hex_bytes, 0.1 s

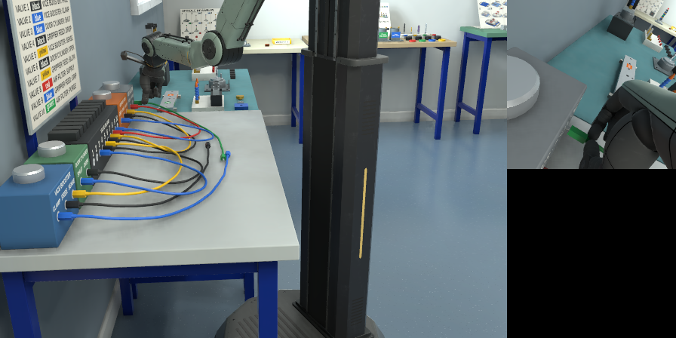R -401 461 1935, -19 98 -8, -6 7 100, 0, tips 22 44 129, 25 64 132, 8 53 89, -13 48 79. Base. Camera 1357, 0 35 94, 100 1 0

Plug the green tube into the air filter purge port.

83C8027F5800800800FF08008008008008008008008008008008037EF800800800
